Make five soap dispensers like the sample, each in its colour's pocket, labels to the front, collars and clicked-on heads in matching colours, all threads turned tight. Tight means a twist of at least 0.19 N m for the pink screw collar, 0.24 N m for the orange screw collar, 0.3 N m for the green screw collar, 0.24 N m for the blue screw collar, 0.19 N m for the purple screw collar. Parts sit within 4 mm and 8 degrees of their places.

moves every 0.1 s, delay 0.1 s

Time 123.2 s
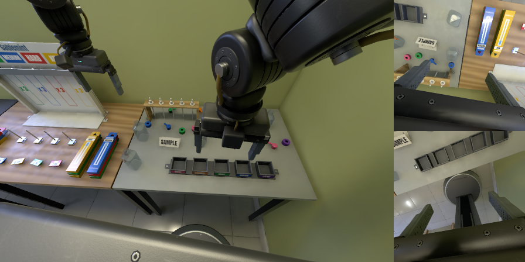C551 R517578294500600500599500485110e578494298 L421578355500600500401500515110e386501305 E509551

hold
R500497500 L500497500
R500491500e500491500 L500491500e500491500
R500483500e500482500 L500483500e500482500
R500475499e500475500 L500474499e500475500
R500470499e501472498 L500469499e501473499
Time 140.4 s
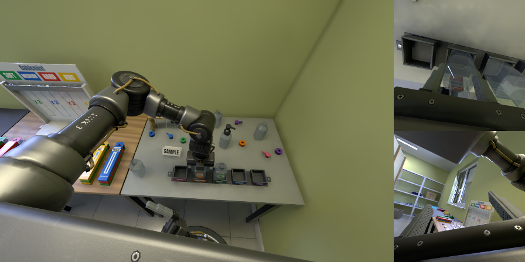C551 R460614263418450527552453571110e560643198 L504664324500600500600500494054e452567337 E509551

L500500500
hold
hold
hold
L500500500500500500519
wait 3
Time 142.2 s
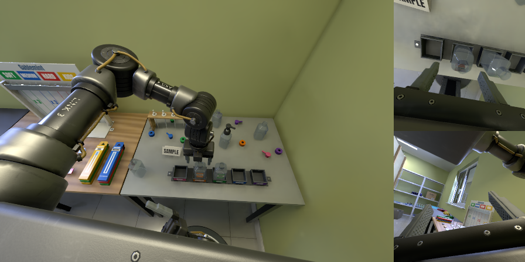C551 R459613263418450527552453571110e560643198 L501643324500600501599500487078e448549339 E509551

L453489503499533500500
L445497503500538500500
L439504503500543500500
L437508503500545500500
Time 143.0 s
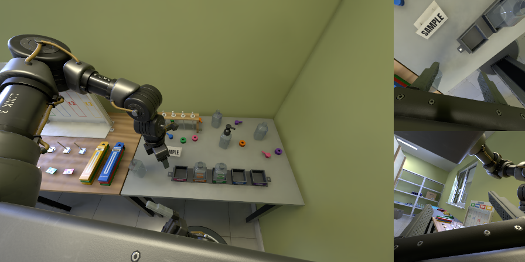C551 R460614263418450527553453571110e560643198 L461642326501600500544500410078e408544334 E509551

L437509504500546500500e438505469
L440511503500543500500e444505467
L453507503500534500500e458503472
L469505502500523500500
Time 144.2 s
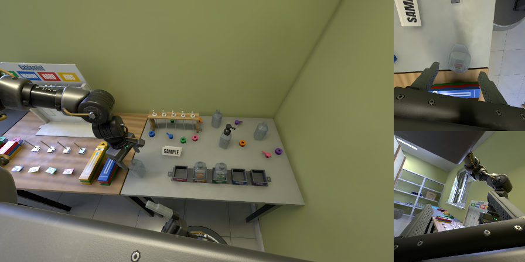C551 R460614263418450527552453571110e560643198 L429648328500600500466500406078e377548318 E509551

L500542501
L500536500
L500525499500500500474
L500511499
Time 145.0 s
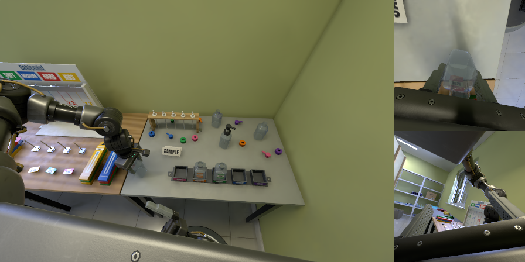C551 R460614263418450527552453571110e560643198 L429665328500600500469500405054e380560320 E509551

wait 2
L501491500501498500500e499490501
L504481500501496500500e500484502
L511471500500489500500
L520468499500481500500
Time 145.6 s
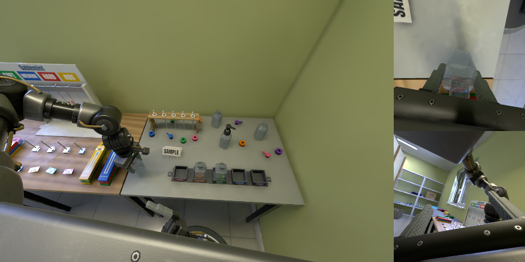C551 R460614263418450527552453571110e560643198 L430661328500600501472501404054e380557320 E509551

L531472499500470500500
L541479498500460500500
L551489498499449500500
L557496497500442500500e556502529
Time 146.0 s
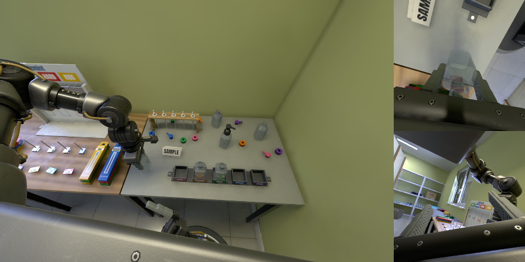C551 R460614263418450527552453571110e560643198 L442652327500600501513501401054e387552325 E509551

L561502497500438500500e562506527
L562503496500437500500e563507523
L561504496500437500500
L557504496500440500500
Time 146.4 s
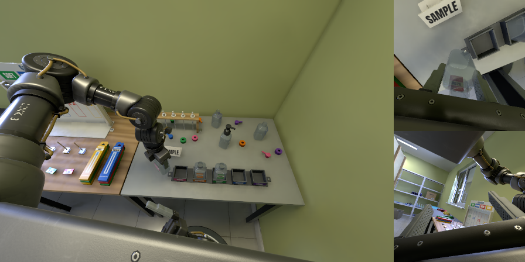C551 R460614263418450527553453571110e560643198 L464652326500600500579500439054e409553335 E509551

L546502498500452500500
L531502498500468500500
L515501499500483500500
hold
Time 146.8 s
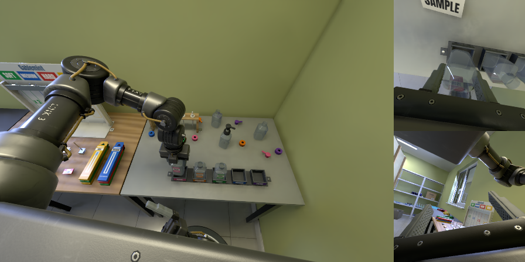C551 R459614263418450527553453571110e560643198 L480653325499600500600501491054e426557339 E509551

hold
L500499500
hold
L501504500
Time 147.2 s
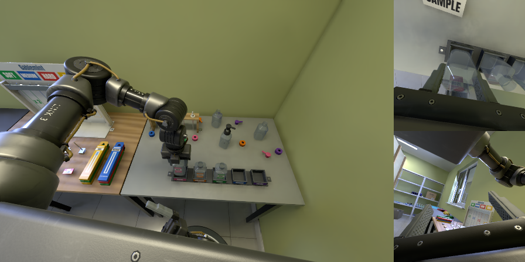C551 R460614263418450527552453571110e560643198 L480653325500600500600500494054e428558339 E509551

L500512499
L500519499
L500523500
L500523500
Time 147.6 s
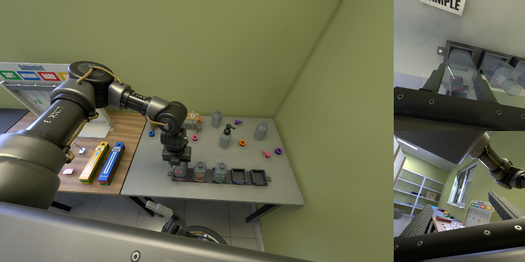C551 R460614263418450527552453571110e560643198 L481657325500600499600500494054e428560339 E509551

L499519500501500500500
L500513500
L500506500
L500502500500500500497
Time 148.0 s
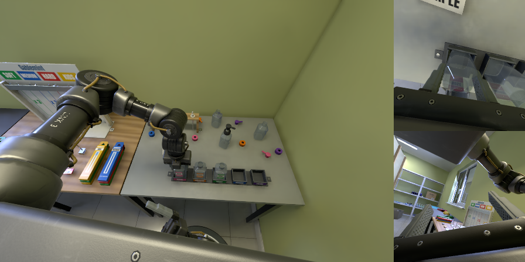C551 R460614263418450527552453571110e560643198 L480664325500600500600501494054e429566338 E509551

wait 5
L500500500
hold
hold
R500500500
L500500500500500500518
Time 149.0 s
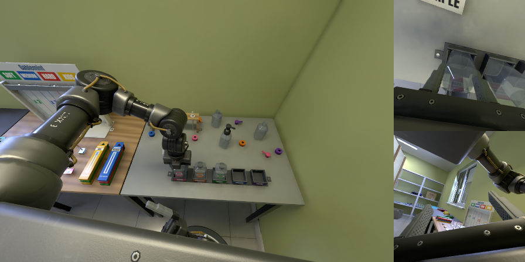C551 R460614263418450527552453571110e560643198 L480664325500600500600500494054e429566338 E509551

hold
hold
hold
hold
hold
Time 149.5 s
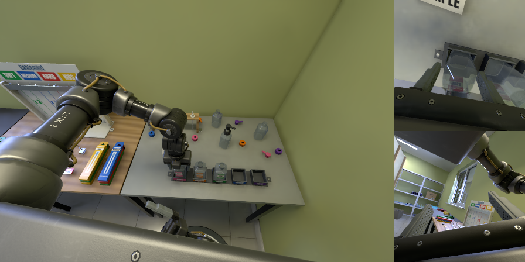C551 R460614263418450527552453571110e560643198 L480664325500600500600500494072e429566338 E509551

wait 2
L500491500
L500479500
L501459500
L500447499e497454503
L500449499e499447502
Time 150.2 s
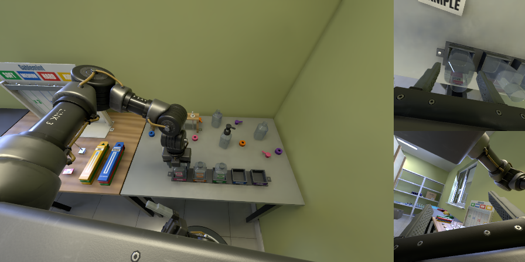C551 R460614263418450527552453571110e560643198 L480657325500600500600500494072e428561338 E509551

L499463499e500458500
L500481500
hold
L500500500
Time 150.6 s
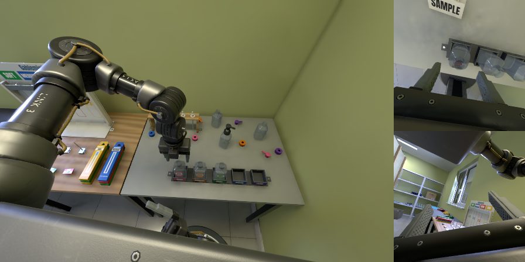C551 R460614263418449527552453571110e560643198 L480641325500600501600500494072e428546339 E509551

hold
hold
hold
B500500499
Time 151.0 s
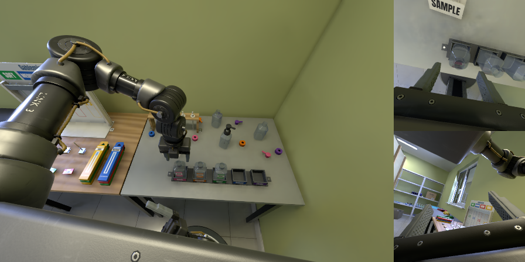C551 R460614263418450527552453571110e560643198 L480641325500600500600500494072e428546339 E509551

B500500489
B500500472
L501500500 B500500457
B500500453
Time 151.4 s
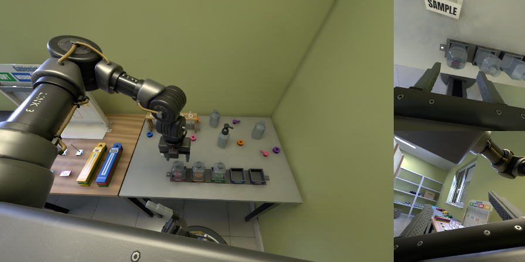C551 R460614263418450527552453571110e560643197 L481642325500600500600500494072e431546340 E509551

L502499500 B500500462
B500500481
L498500500
hold
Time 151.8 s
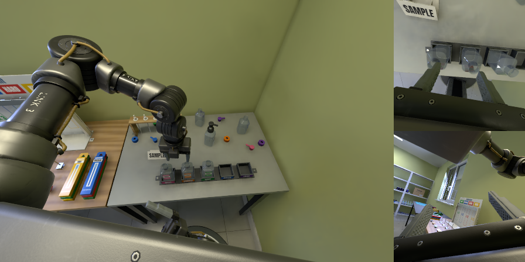C551 R459614263418449527553453571110e559643198 L480641325499600500600501494072e428546339 E509551

hold
hold
hold
hold
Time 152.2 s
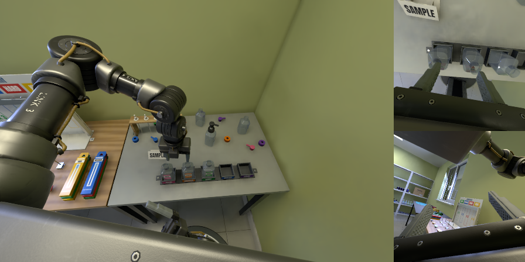C551 R460614263418450527552453571110e560643198 L481642325500600500600500494072e428546339 E509551

hold
L493500507500500500460
L485499516
L471498531
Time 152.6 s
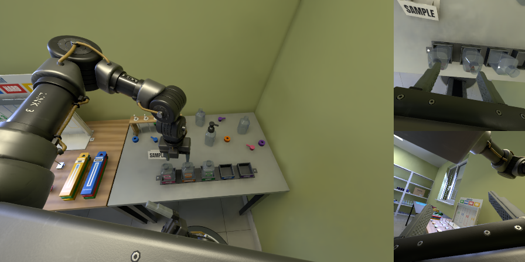C551 R460614263418450527552453571110e560643198 L480642325500600500600500494072e428546339 E509551

L459498543
L450498552
L447498554
L447497555e461493487
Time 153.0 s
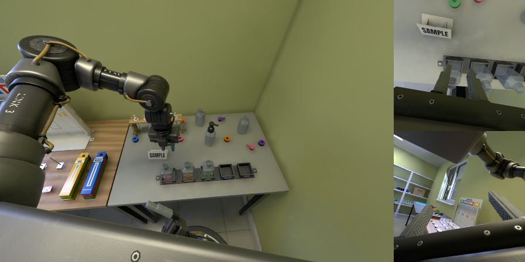C551 R460614263418450527552453571110e560643198 L467641340500600500600500494032e413545336 E509551

L448497555e470495489
L449497555e478494491
L447497555
L447498555
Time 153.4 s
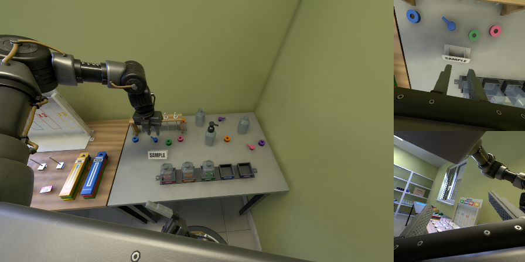C551 R460614263418450527553453571110e560643198 L447640360500600500600500494032e401543332 E509551

L448497554
L449497554
L453498551501500500500
L463498541
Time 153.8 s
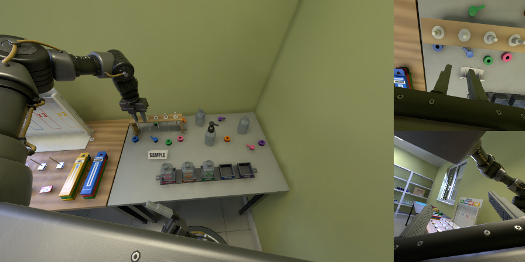C551 R460613263418450527552453571110e560643198 L427639381500600500600500494032e401543332 E509551

L475499527
L488500514
hold
L501500501500500500500
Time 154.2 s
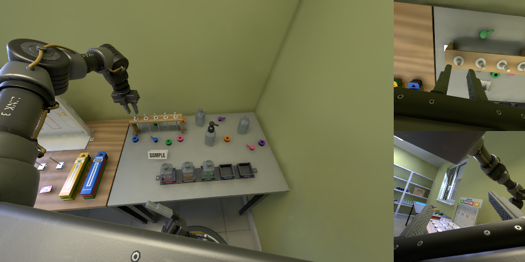C551 R460613263418450527552453571110e560643197 L415638393500600500600500494032e407547334 E509551

hold
L500500500
hold
L500503499
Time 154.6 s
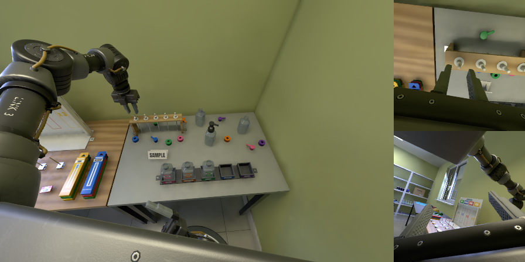C551 R460613263418450527552453571110e560643198 L415638393500600500600500494032e408547335 E509551

L500510499
L500518499
L500525500
L500525499
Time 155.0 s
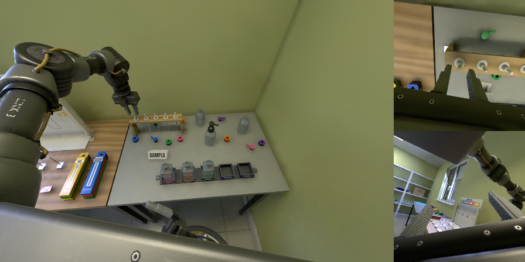C551 R460613263418450527552453571110e560643198 L415641393500600500600500495032e408549335 E509551

L500519500
L500511500500500500477
hold
hold
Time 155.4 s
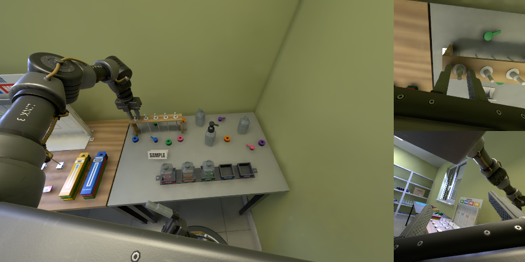C551 R460613263418450527552453571110e560643197 L415649393500600500600500494026e410554335 E509551

L501500500
hold
hold
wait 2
L500490500
